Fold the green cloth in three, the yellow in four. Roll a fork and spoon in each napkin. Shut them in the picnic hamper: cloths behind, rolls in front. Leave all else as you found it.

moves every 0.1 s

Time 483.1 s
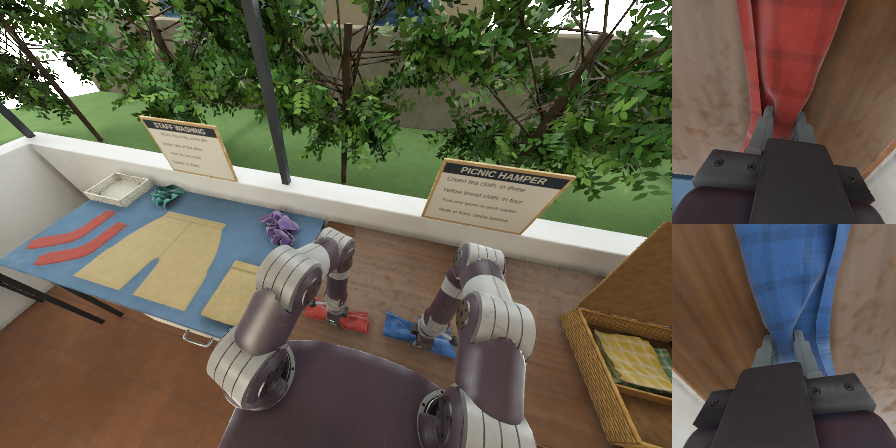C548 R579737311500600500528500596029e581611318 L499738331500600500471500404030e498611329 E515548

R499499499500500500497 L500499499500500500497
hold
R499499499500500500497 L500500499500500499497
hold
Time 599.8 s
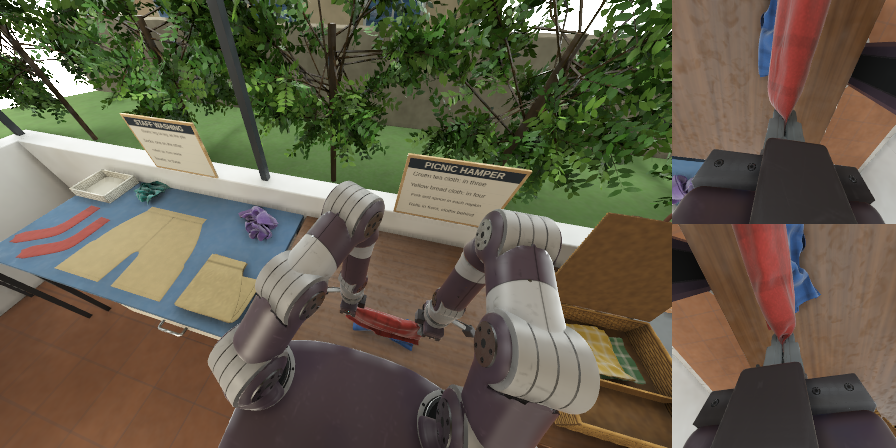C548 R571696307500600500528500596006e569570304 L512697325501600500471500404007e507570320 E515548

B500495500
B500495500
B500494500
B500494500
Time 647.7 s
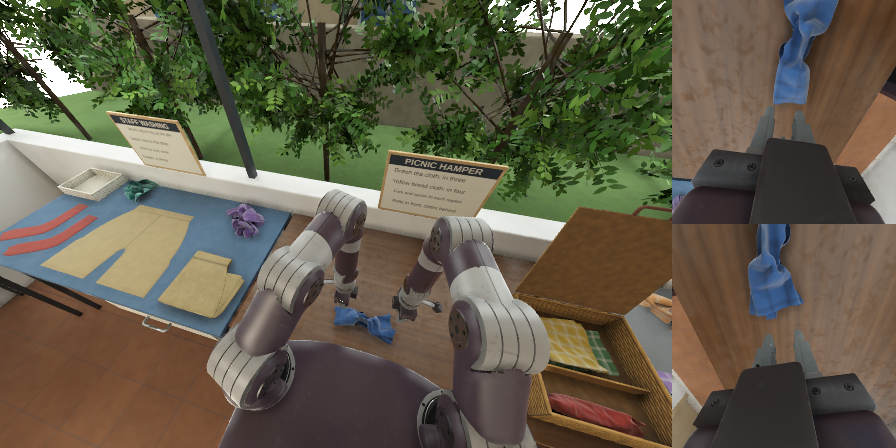C548 R558711326500600499509501600028e557585315 L507712339500600499471499404028e502585332 E515548

R484529515501482500500 L492529507
R488526511501486500500 L494527506501501500500
R491523508501490500500 L496524505
R494518505501493500500 L497519503
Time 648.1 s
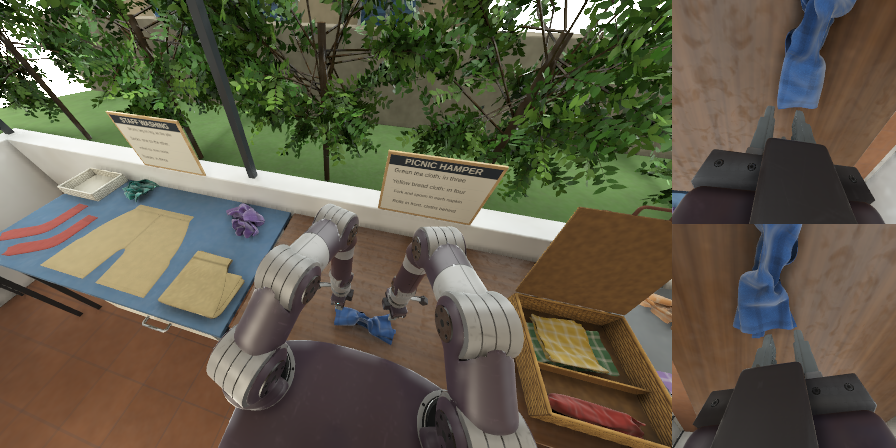C548 R553723331500600500488500599028e553597319 L504724341500600500470500405028e500597334 E515548

R496513503501494500500 L499514502
R498508501500496500500 L499509500
R499505501500498500500 L500506500
hold
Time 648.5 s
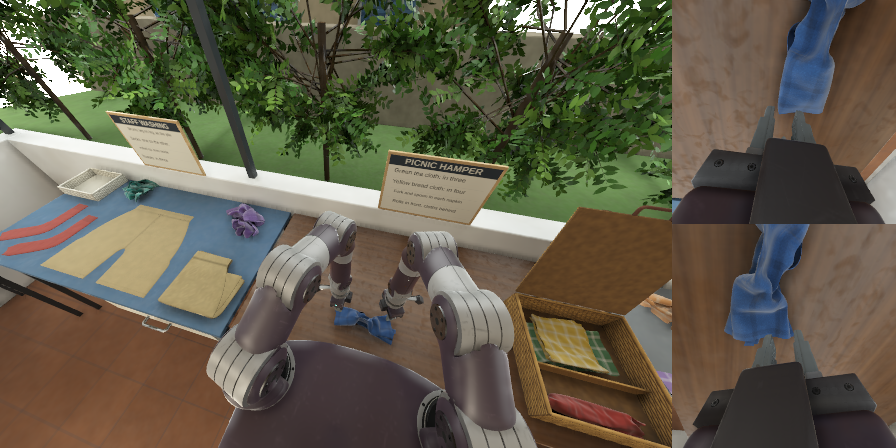C548 R552727333500600500482501598028e552602320 L504729342500600500470500405028e499602334 E515548

R500500499 L500500499
hold
R500499499
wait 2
R500499500
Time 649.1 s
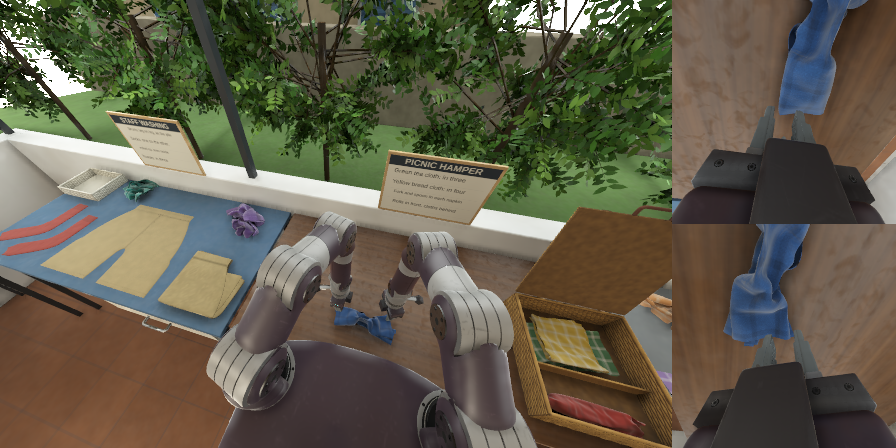C548 R552727333500600500482500598028e552602320 L504729342500600500470500405028e499602334 E515548

R501499500
hold
hold
hold
R499502499 L499502499
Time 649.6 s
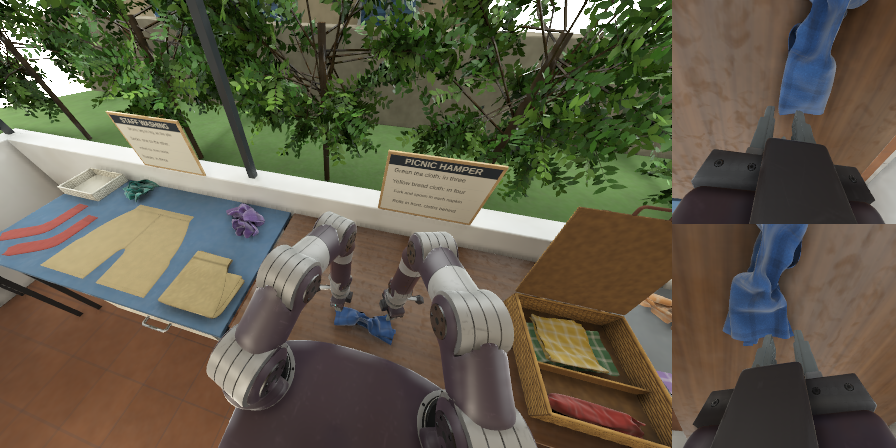C548 R553727333500600500482500598028e552602320 L504729342500600500470500405028e499602334 E515548

R499506499 L499505499
R500511499 L500509499
R500514498 L500512499
R500515499 L500514499
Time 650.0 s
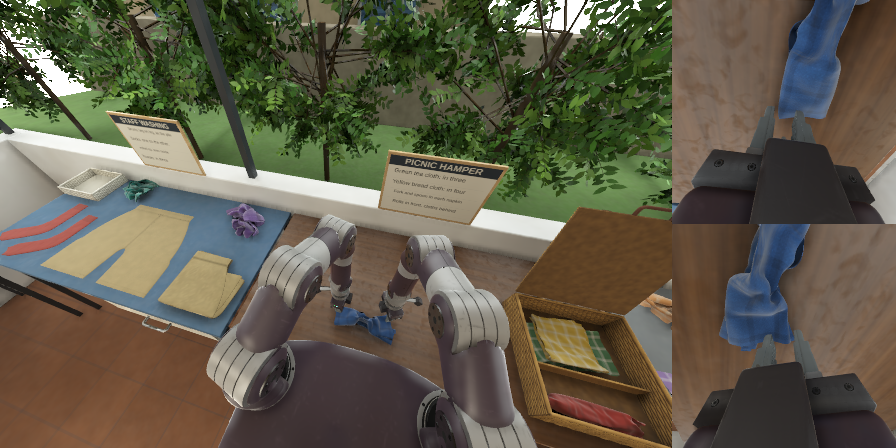C548 R553732333500600500482500598028e552606321 L504733342500600500470500405028e499606334 E515548

R500515498 L500514499
R500512499 L500511500
R500509499 L499508499
R500505499 L500504499
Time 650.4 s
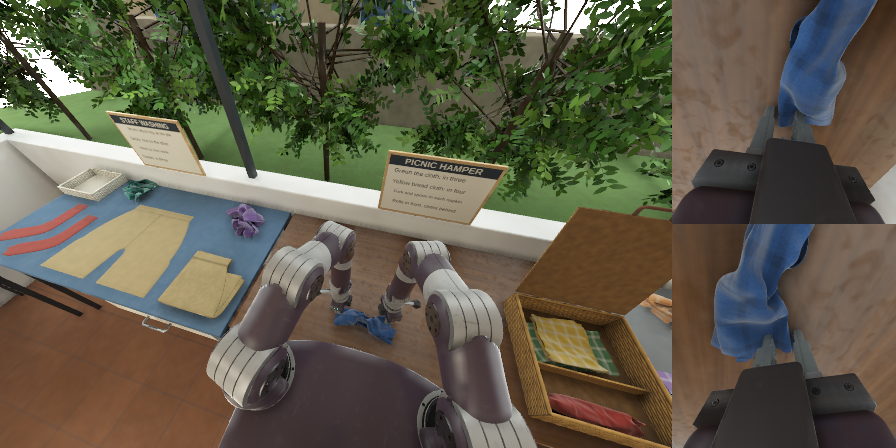C548 R553737333500600500482500598028e552612321 L504738342500600500470500405028e499611334 E515548

L500502499
R499500499 L500501499
hold
R500500499
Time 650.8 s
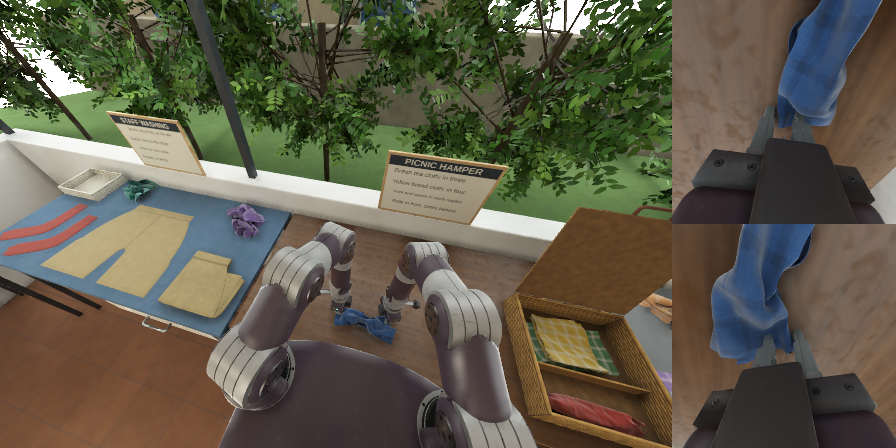C548 R553738333500600500482500598028e552612322 L504739342500600500470500405028e500612335 E515548

hold
R500500499500500500493 L500501499500500500494
hold
R500500499501500500490
hold
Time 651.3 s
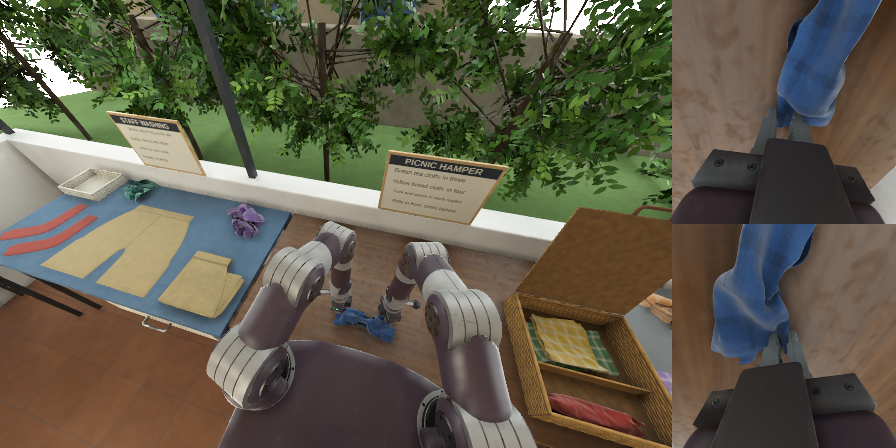C548 R553738333500600500482500598014e552612322 L504739342500600500470500405022e500612335 E515548

R500500500500500500510
hold
hold
hold
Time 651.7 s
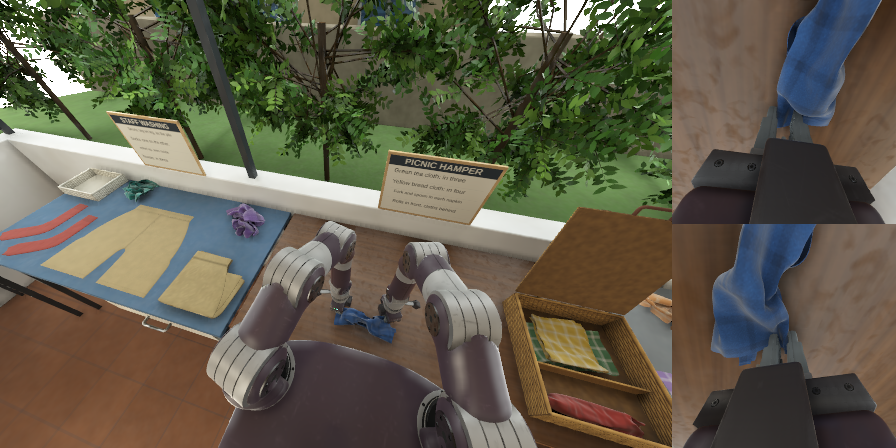C548 R553738333500600500482500598013e552612322 L504739342500600500470500405022e500612335 E515548

hold
hold
R500500499500500500493 L500501500501500500494
Re500502495 Le498502498
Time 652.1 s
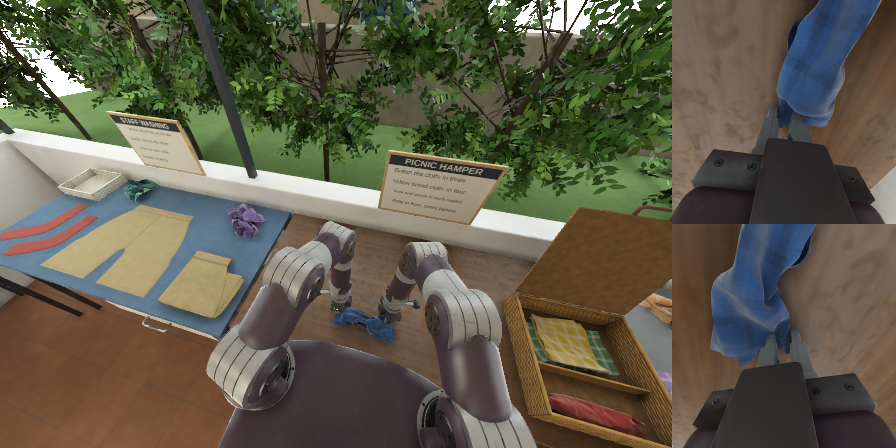C548 R553738333500600500482500598017e552612322 L504739342500600500470500405016e500612335 E515548

hold
hold
hold
R500500499500500500496 L500501500500500500496
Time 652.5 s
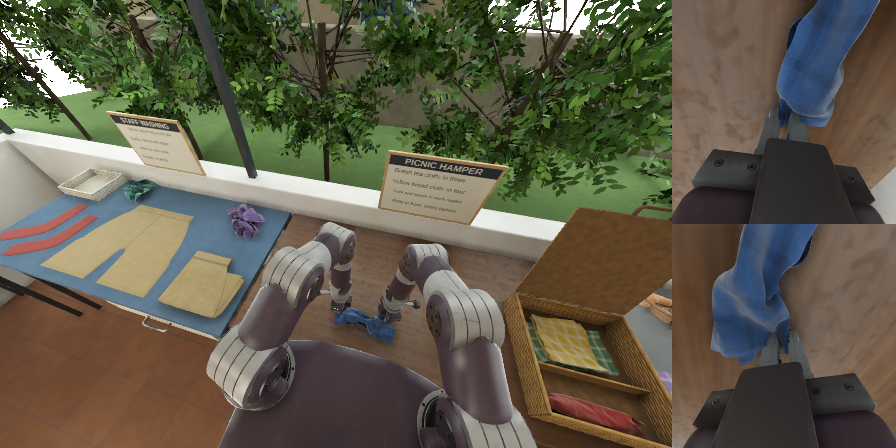C548 R553738333500600500482500598016e552613320 L504739342500600500470500405016e499612334 E515548

hold
hold
hold
R499500499500500500494 L500501500500500500494
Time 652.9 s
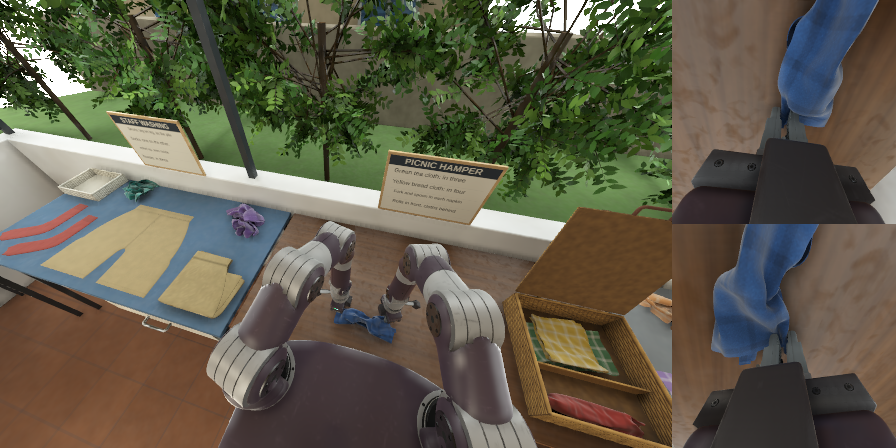C548 R553738333500600500482500598012e552612320 L504739342500600500470500405013e500612335 E515548

R499500499500500500494 L500501500500500500494
R500500500
hold
hold
hold
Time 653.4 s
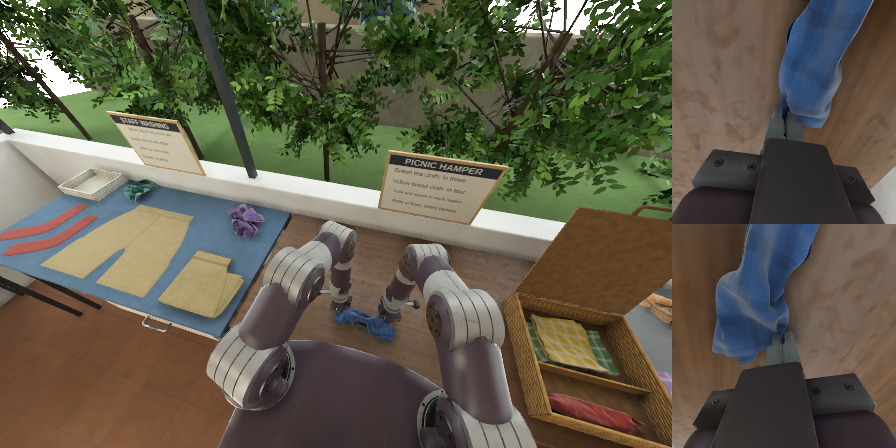C548 R553738333500600500482500598004e552612320 L504739342500600500470500405007e500612335 E515548

hold
hold
hold
hold
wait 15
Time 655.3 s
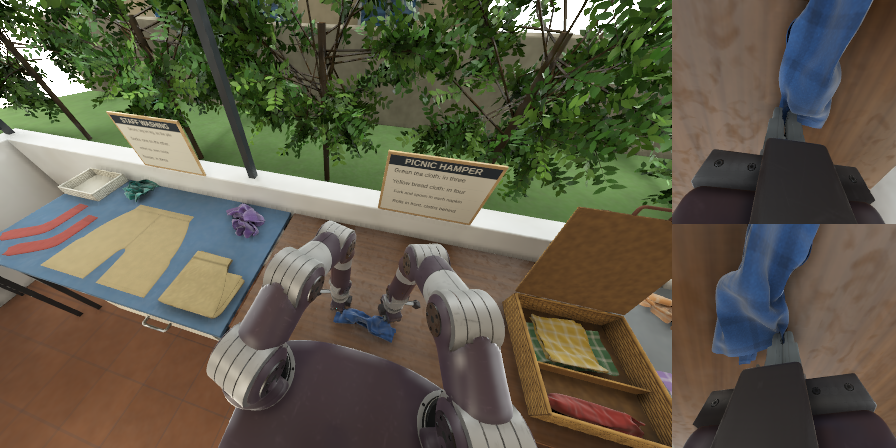C548 R553738333500600500482500598004e552612320 L504739342500600500470500405007e500612335 E515548

hold
hold
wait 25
R500498499501501500500 L499499499
R500495499501502500500 L499497499
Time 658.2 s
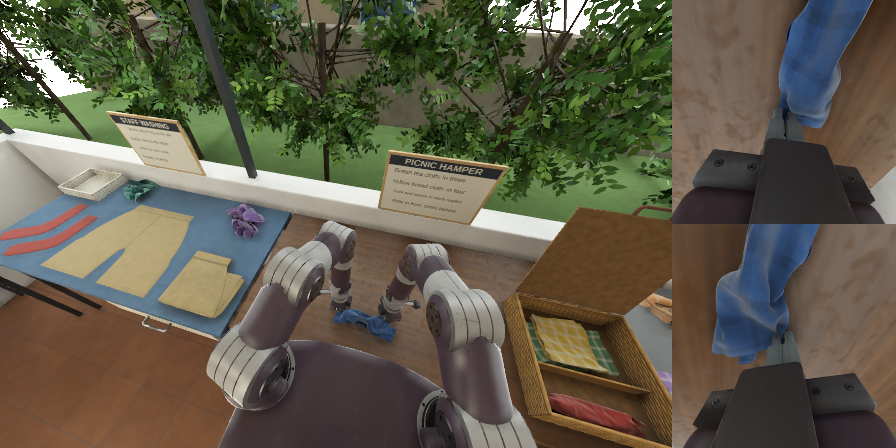C548 R553738333500600500482500598004e552612320 L504739342500600500470500405007e500611335 E515548

R501491498500504500500 L499493500
R502487496500507500500 L498488499
R504483493500512500500 L496482497
R504479490500516500500 L495479495
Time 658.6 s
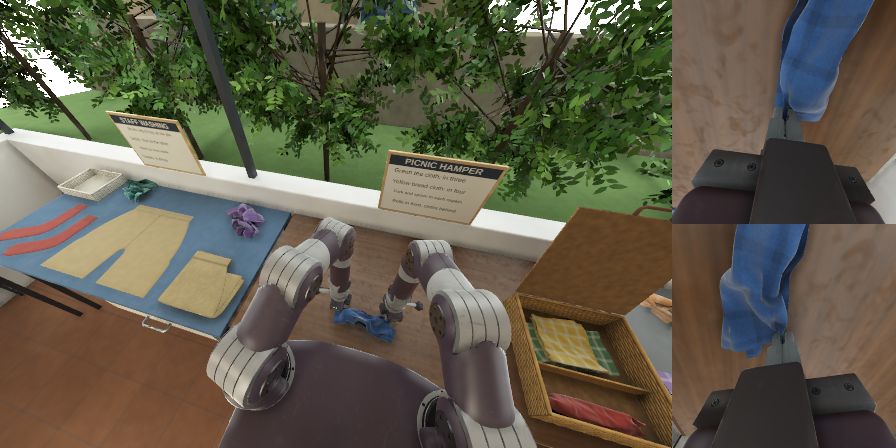C548 R553733331500600500493500600004e553607319 L503734342501600500470500405007e499607334 E515548

R504479488500517500500e503480491 L495480494
R503482486500516500500e503484488 L495483493
R502487488500512500500e502489490 L496487494
R501492492499507500500e501493494 L497491495
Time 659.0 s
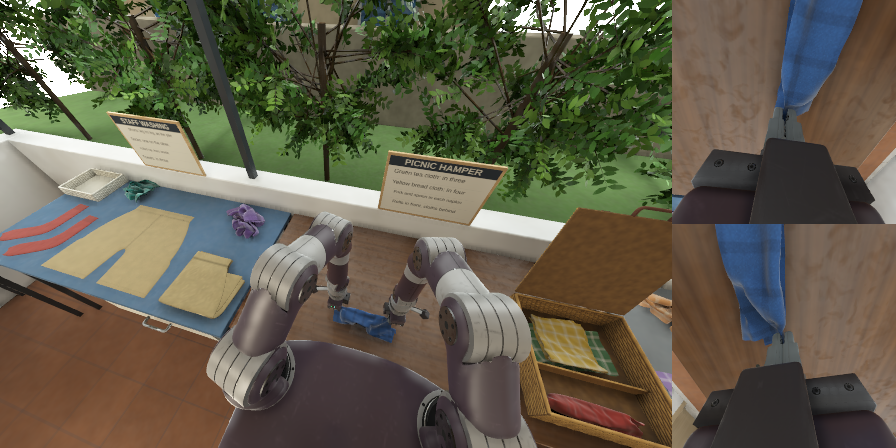C548 R555726327500600501515499599004e554601316 L501728340501600500470500405007e497601333 E515548

R500496496499503500500e500497498 L498496496500500501500
Re500499500
hold
L499499499
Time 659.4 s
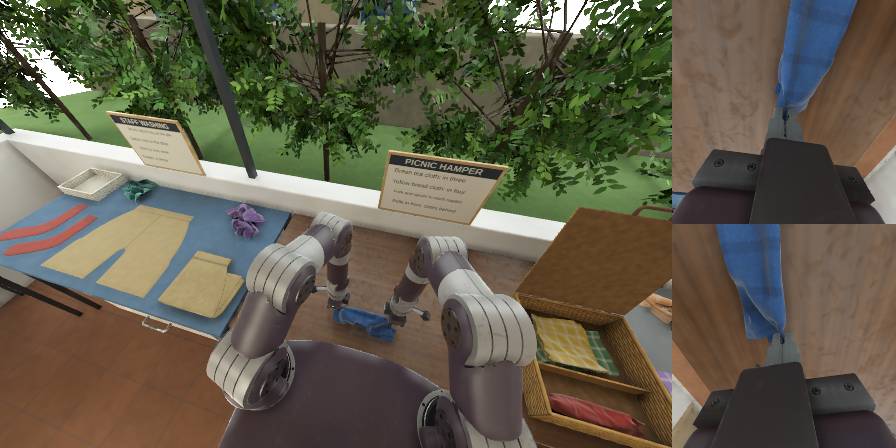C548 R555725326500600500518500598004e554599315 L501726339500600500470500405007e497599331 E515548

hold
hold
hold
R500497497500502500500 L499497498
R500494494500503500500e500496494 L498495496e500498501
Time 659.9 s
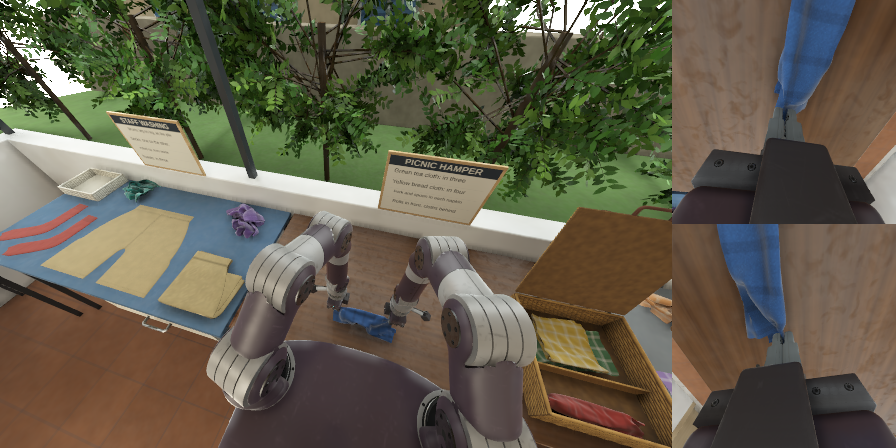C548 R555724325500600500519500598004e554599315 L500725339500600500470500405007e496599331 E515548

R499491490500504500500e499492490 L497491492e500497502
R498488485500505500500 L495488488e496490490
R497487479500507500500e497486497 L493487483
R496488473500507500500e496486499 L491488478
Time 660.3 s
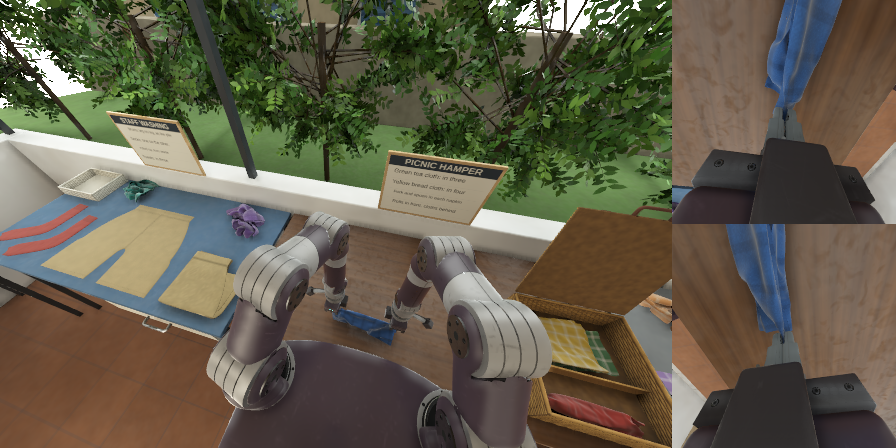C548 R554720318500600500527500596004e554595311 L498721334500600500470500405007e494595327 E515548

R494489468500505500500e494488496 L489489472
R492492464e492493493 L488493467
R492497465 L489498467
R492502468 L490502470
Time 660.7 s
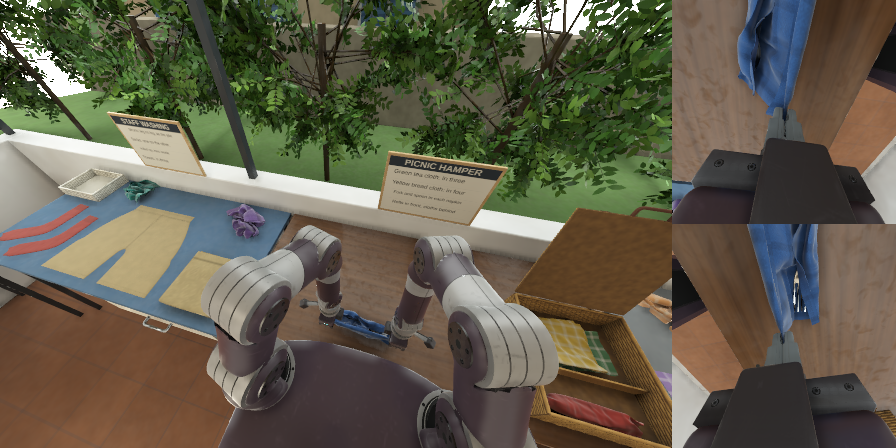C548 R551718305500600500530500595004e551591310 L494719322500600500470500405007e490593315 E515548

R494506475 L492506476
R495508481 L494508481
R497507487 L496507486
R498505492 L497505491
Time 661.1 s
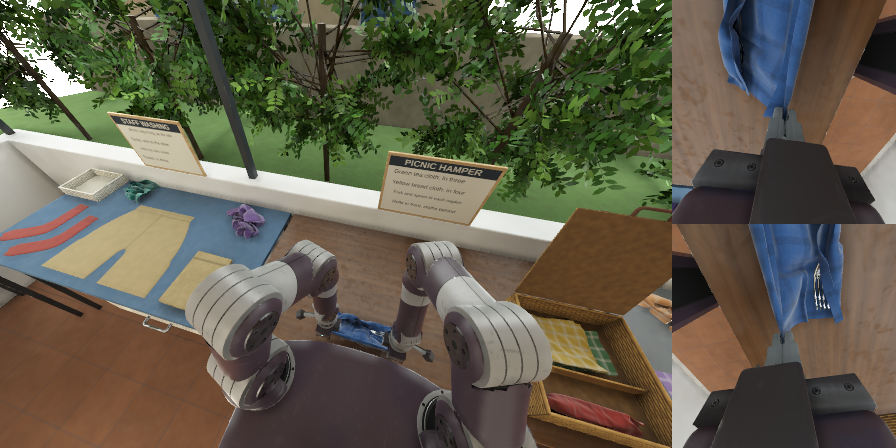C548 R549721298500600500530500595004e548595309 L492722315500600500470500405007e487595307 E515548

R499502495
hold
hold
hold
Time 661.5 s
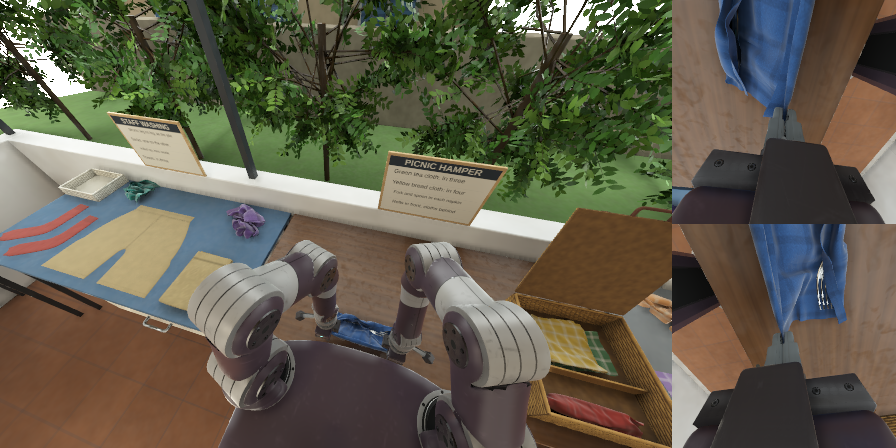C548 R549721297500600500530500595004e547596309 L492723314500600499470499405007e488596308 E515548

R500502497 L499502497e503501503
R499504494 L498504495e505504505
R498508491 L497508492e508507506
R498511489 L496511489e509511506
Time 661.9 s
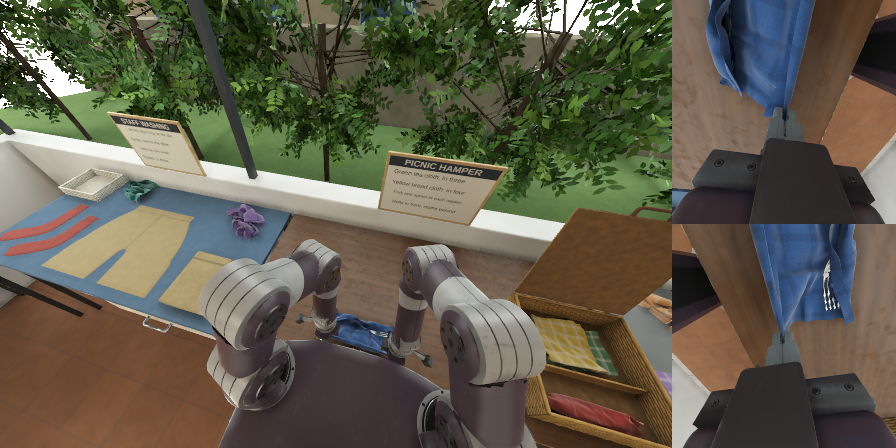C548 R548724295500600500530500595004e547598309 L491725312500600500470500405007e490597309 E515548

R497517486 L495517486
R496521484 L496521485
R496523484 L495523485
R497522486 L496522487500500499500
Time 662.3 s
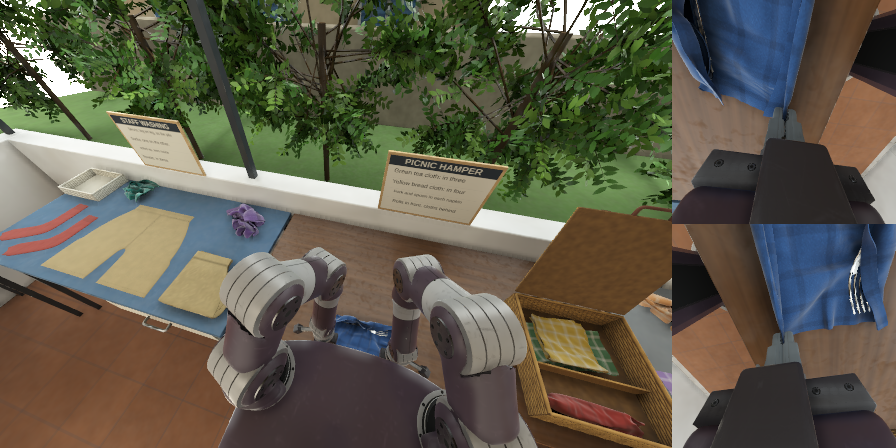C548 R546732289500600500530500595004e544607309 L489734307500600500470500405007e492605310 E515548

R498516490 L497516489e512520511
R498510493 L497510492
R499505495 L498505495
R499502496500500499500 L499502497
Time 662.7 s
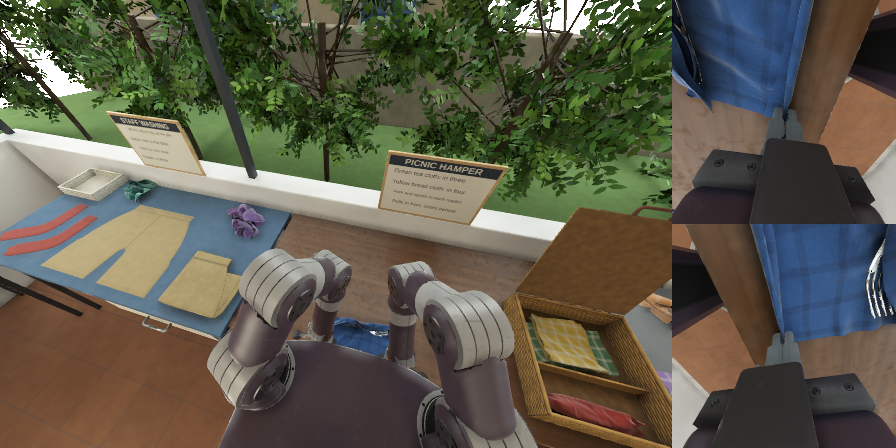C548 R546736287499600500530500595004e542613308 L488738304500600500470500405007e495611312 E515548

R499500497
hold
hold
hold
R501500499 L500500499
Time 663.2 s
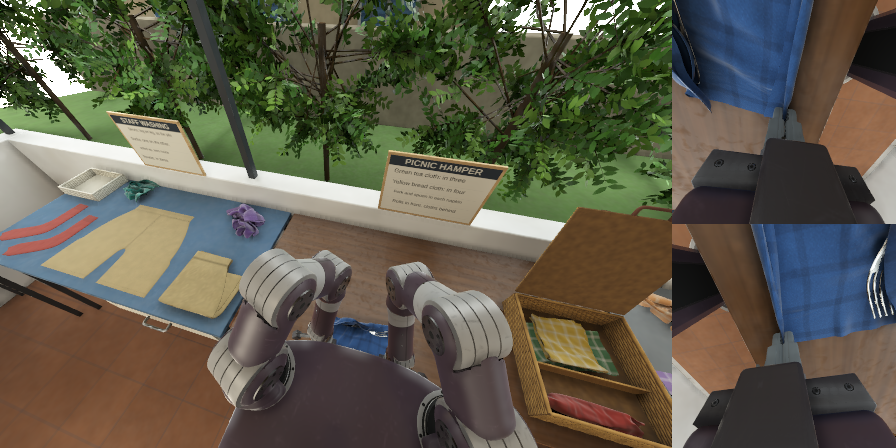C548 R545736286500600500530500595004e541614308 L488738304500600500470500405007e496611312 E515548

R500501498500500500512 L500501498500500500510
hold
hold
hold
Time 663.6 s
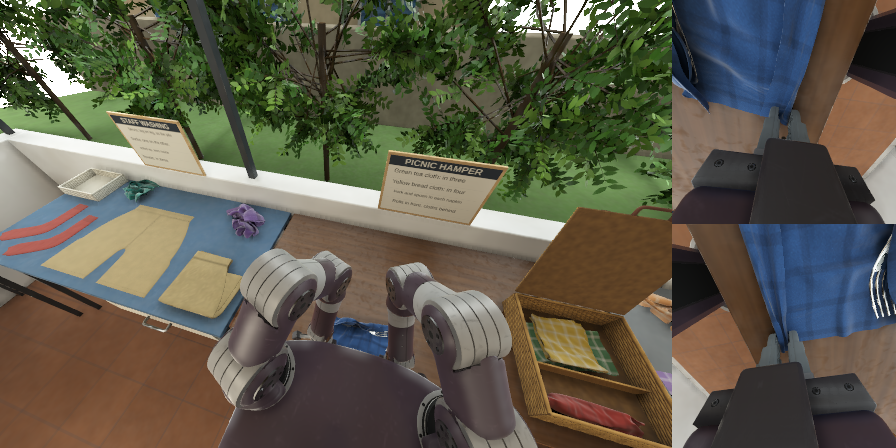C548 R545737286500600500530500595016e541614308 L488738304500600500470500405017e496612312 E515548

hold
hold
hold
hold
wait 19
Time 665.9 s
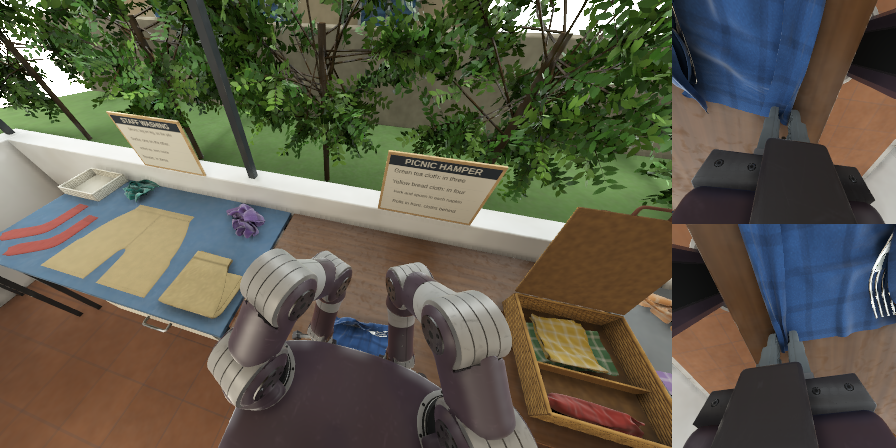C548 R545737286500600500530500595016e541614308 L489738304500600500470500405017e496612312 E515548

hold
hold
hold
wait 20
R500499499500500500508 L500500499500500500508
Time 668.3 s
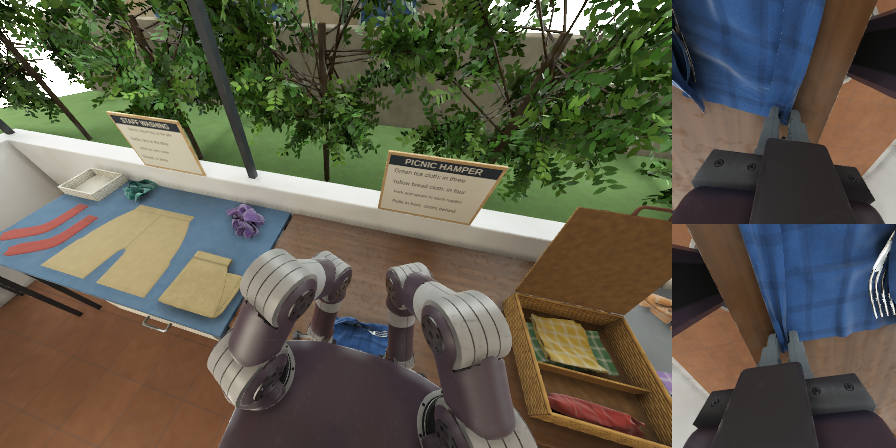C548 R545737286500600500530500595016e541614308 L489738304500600500470500405017e496612312 E515548

hold
hold
hold
R500499500 L499498499
R500495500 L500495500
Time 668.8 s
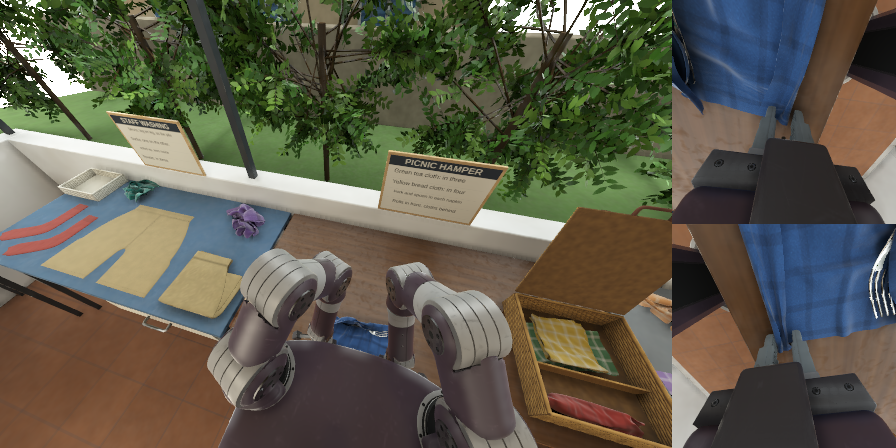C548 R546737286500600500530500595024e541614308 L488738304500600500470500405025e496612312 E515548

R500491500 L500491500e504492504
R500485500 L500485500
R501481501 L500481501
R501482503 L501482502
